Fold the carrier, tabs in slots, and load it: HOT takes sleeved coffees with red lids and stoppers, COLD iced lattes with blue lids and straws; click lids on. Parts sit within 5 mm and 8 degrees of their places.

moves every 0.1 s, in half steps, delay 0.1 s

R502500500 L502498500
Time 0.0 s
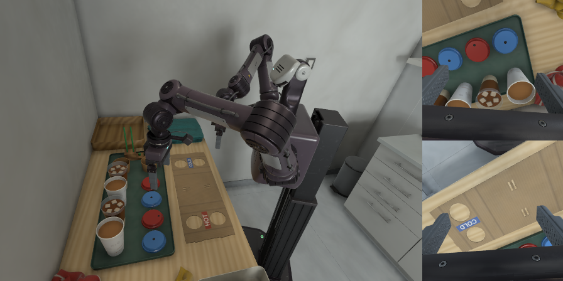C532 R527645475500600501484501401110e570547535 L473628392500600500484500401110e538553352

R502496500 L504494500
R502486500e498486500 L504486500e496488504
R504472502e498472500 L502474502e496472502
R504462502e496462500 L502462502e496462502
R504454500e500458500 L504452500e498458506
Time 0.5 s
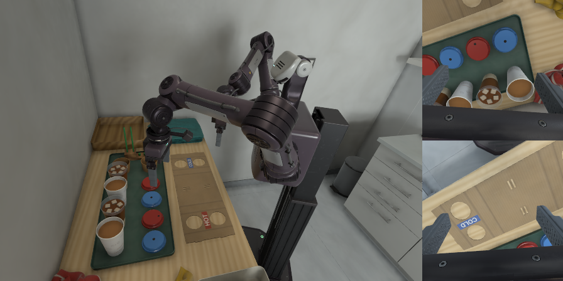C532 R527639475500600501484501401110e570542535 L473623392500600500484500401110e538548352

R502446500e504458500 L504446500e500456508
R502452500e502460500 L502452502e498458506
R502462502e496460498 L502460502e496462504
R502464502e494460498 L502462500e496462502
R502460500e496460498 L502460500e496460502
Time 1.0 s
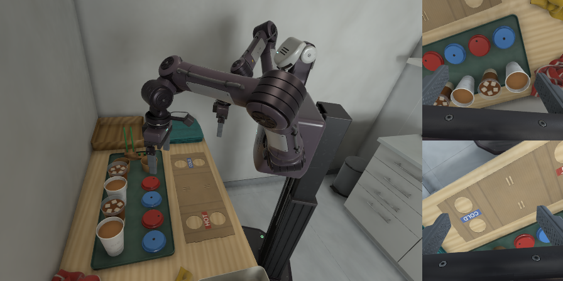C532 R527627475500600501484501401110e571531535 L473610392500600500484500401110e539536352

R504460500e498460498 L502460500e496460504
R504460500e498460498 L504460502e496460504
R504460502e496460498 L504460502e496460502
R502460502e496460498 L502458502e496460502
R502460500e496460498 L502460500e496460504
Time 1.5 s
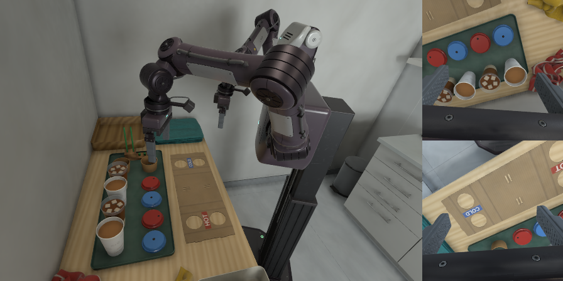C532 R527616475500600501484501401110e571520535 L473599392500600500484500401110e539525352

R502458500e496460498 L502458500e496460504
R502460500e496460498 L504460500e496460502
R504468500e492460498 L504466502e494464500
R504480502e490468498 L504478502e492472498
hold
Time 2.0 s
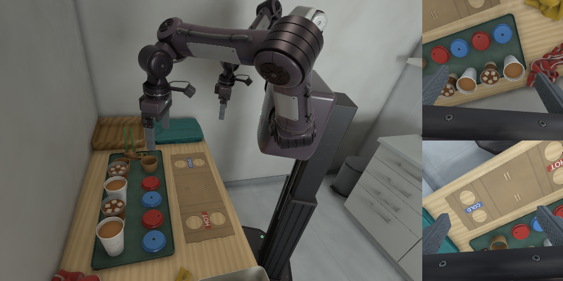C532 R527607475500600501484501401110e570509535 L473590392500600500484500401110e538515352

R502498500 L502498500
hold
hold
hold
B500499501
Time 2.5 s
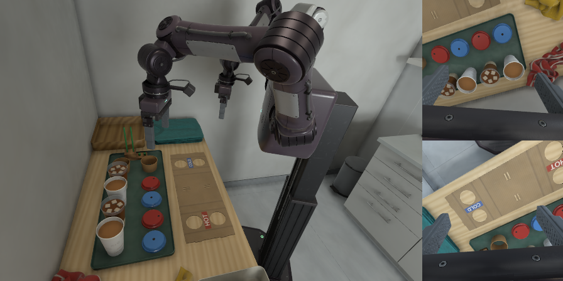C532 R527607475500600501484501401110e570509535 L473590392500600500484500401110e538515352

B503493510
B507483525
B512472541
B516463554
B520457563
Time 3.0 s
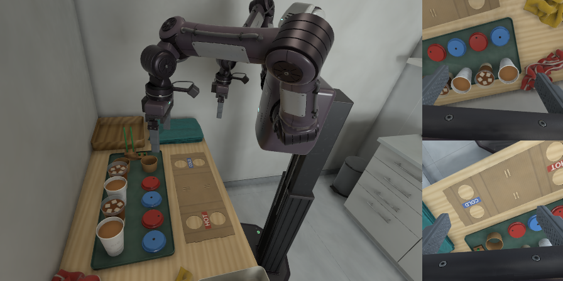C532 R520606477500600501496501400110e556509544 L477590389500600500495500400110e545515358

B521455567
B521456566
B519459562
B516465553
B512473540
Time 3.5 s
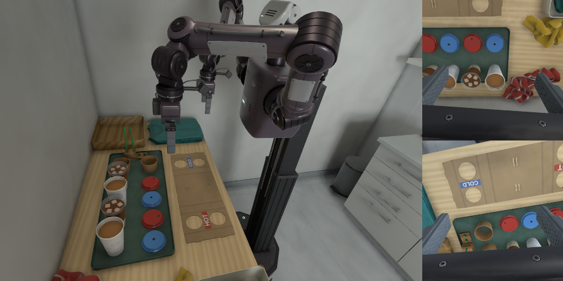C532 R505607484500600501520501402110e524509555 L483590387500600500519500402110e559515372

B507483525
hold
hold
hold
hold
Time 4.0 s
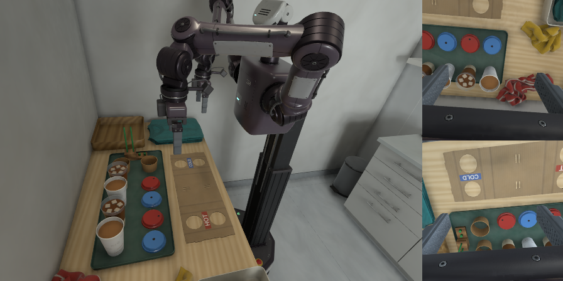C532 R503606483500600501524501403110e519509556 L486590386500600500524500403110e561515375

hold
hold
hold
hold
hold
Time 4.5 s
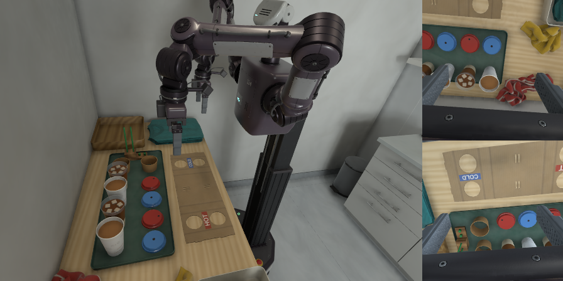C532 R502607484500600501524501403110e518509556 L485590387500600500524500403110e561515375

hold
hold
L503498499
L503496495499502502500
L506494487
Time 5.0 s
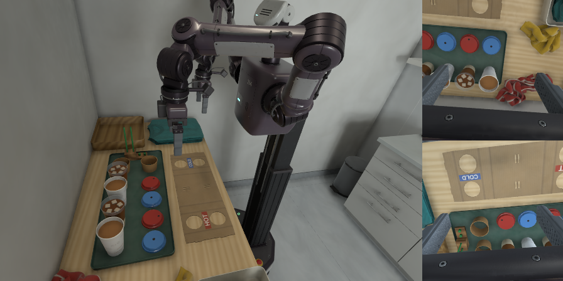C532 R502607483500600501524501403110e518509556 L486590385500600500523500403110e562515375

L512492479500504504500
L516490472499506506500
L517488464499506506500e528500493
L520488458498508508500e534500494
L523490456498510508500e538506489
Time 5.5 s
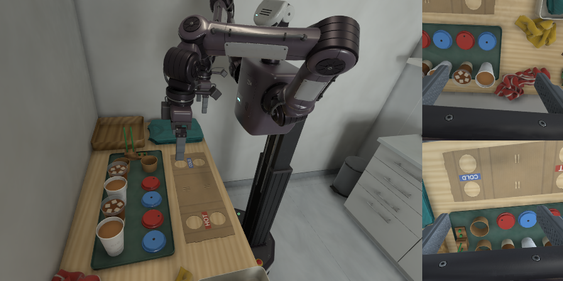C532 R502607483500600501524501403110e518509556 L489588376494600500518501402110e570516372

L529492454500512509500e543512485
L530494452499514511500e547514485
L532496451499516511500e550518484
L536502453499518511500e551524482
L536508457501520512500e552530480
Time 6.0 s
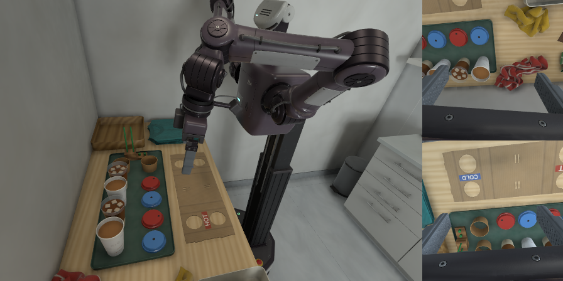C532 R502607483500600501524501403110e518509556 L497587363484599502503502400110e584521367

L535514464500524513500e552536478
L535520468500526513500e551542478
L533528473501528512500
L529538481501530512500
L529548490501534512500
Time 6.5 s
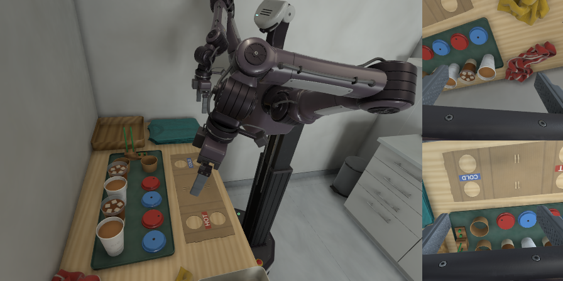C532 R502606483500600501524501403110e518509556 L506594353473596509477503403110e599534361

L526556497500536509500e529562476
L521562508501538507500e517568473
L515568520501542507500e510570474
L507570532500546509500e503570475
L501568545500552509500e492566476
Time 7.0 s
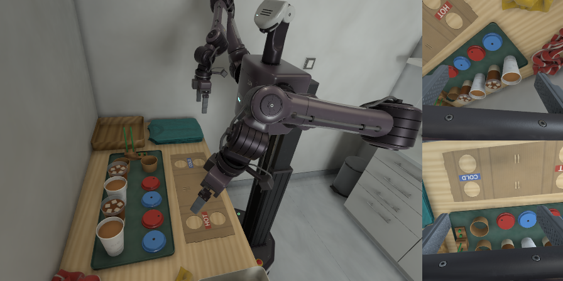C532 R502606483500600501524501403110e518509556 L510612356471593522441500419110e604552355

L495562553497556510500e480564477
L489558561495558511500e473560478
L486552566494562513500e466558479
L486548571492564512500e456550481
L484540570490566511500e449538482
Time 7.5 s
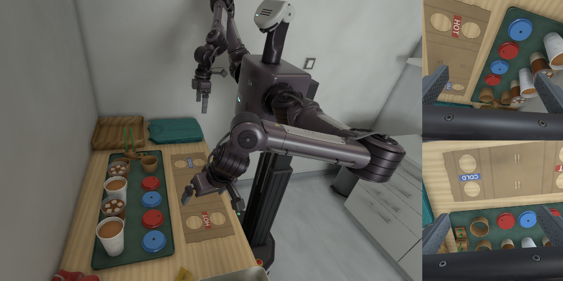C532 R502606483500600501524501403110e518509556 L507628372477592533407490464110e596568349

L488536567489566513500
L490530564488566512500
Re497498496 L492524558486566511500e443516490
L495522553484564510500e445502494
L496520549481572513500e443494495
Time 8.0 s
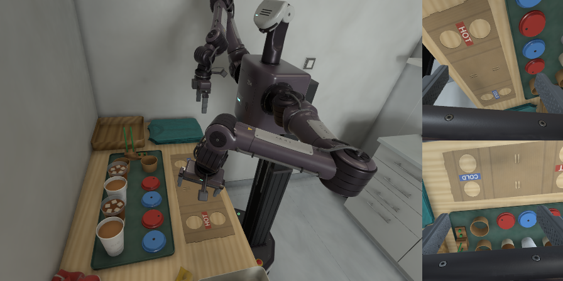C532 R502606483500600501524501403110e518509556 L504636388488594533405479524110e583573346

L500518542480570510500e442490497
L501514529481558507500e449486500
L504512520481552507500e457484502
L506508512481550507500e463482502
L508506506483546503500e462480506
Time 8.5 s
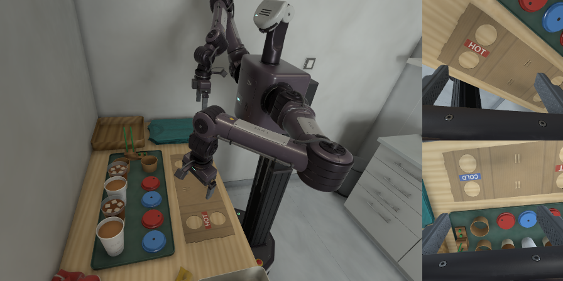C532 R502606483500600501524501403110e518509556 L504641395496598520436483575110e570569346

L506504501483540503500e469476505
L505502498484536501500
L504502495484532501500e472480507
L504500495487528500500
L504498495489522499500e482482505
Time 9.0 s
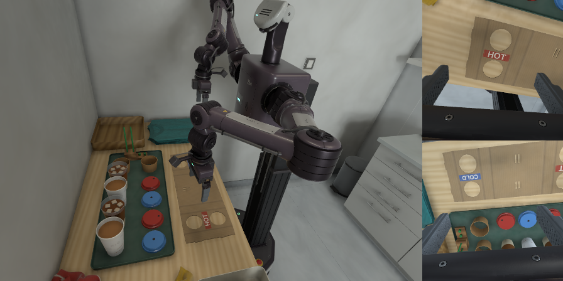C532 R502607483500600501524501403110e518509556 L505642394499600505466495594110e563564348

L504498495491516500500
L504498495493512501500e491484505
L504500497496508500500
L502498501498504499500
hold
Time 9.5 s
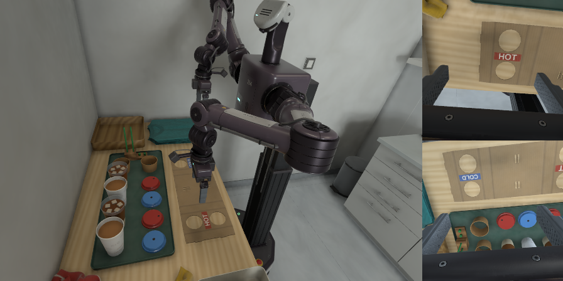C532 R502607483500600501524501403110e518509556 L505642392500600500476500597110e561561348

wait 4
L503498504
hold
L503498504
hold
hold
R494516513500522500466e471518506 L503508504500500500466
R487534523500546500500e442538514 L503518504e495496502
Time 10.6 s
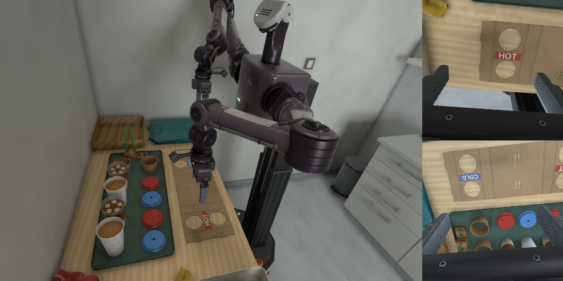C532 R502608484500600501517501402110e516510557 L506643393500600500476500597110e561561348

R478548532500568500500e423560521 L501528503e492494503
R473558538500582500500e432560523 L498536504e490500502
R472566540500588500500e453550520 L500546504e488510501
R474568541499590502500e465542517 L502550501e487514500
R477570540499592502500e462554524 L504552500499500502500e486516502
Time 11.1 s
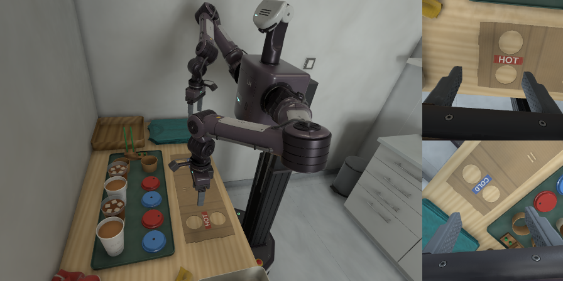C532 R494624494501600500445501417076e501525563 L505654393501600500476500597076e559562349

R475570539500592500500e456572528 L504554502e484520501
R472574540500590500500e459584529 L501556503
R472578540500590500500e472574526 L499556502
R472582540502592501500e477572525 L501556503
R473586538501592503500e482578524 L504556502
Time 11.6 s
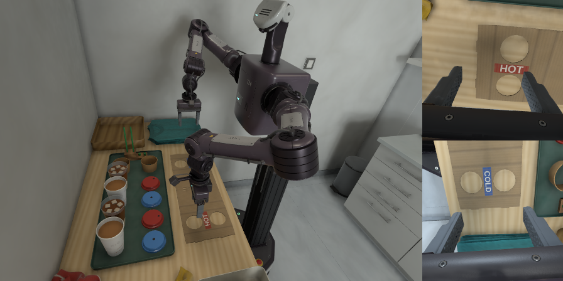C532 R486646504501600500401501490076e492545571 L505670393500600500476500597076e554568349

R473592538499590502500e489584528 L502556501
R475594539500590500500e494586526 L502554501e485528504
R475598539502592501500e500588524 L502552501e488530503
R473602538501592503500e504582520 L502548501e485524504
R473602538499588502500e507572514 L502540501e484516506
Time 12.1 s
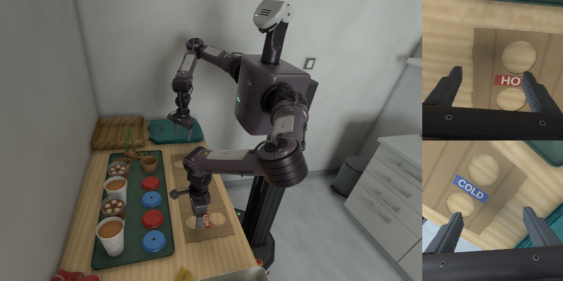C532 R478673514500600500429500570076e491569578 L505685393500600500476500597076e550575350

R476596537500582500500 L502532501e489518504
R482578529500566500500 L502526501e495520502
R489554519499548502500 L502516501e500518500
R494526508501524503500 L502508501e500512500
L503502499e497504501
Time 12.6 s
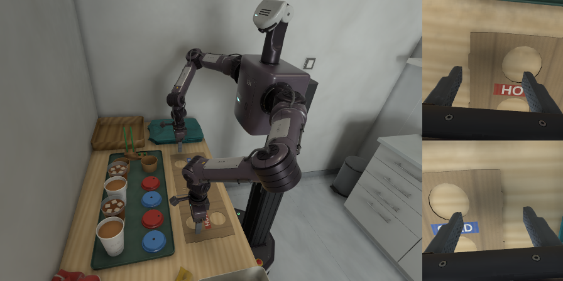C532 R473692521500600500475500597076e491579579 L505692393500600500476500597076e549579351

R501498498499500502500 Le495498502
hold
hold
R502498501
hold
R502496501
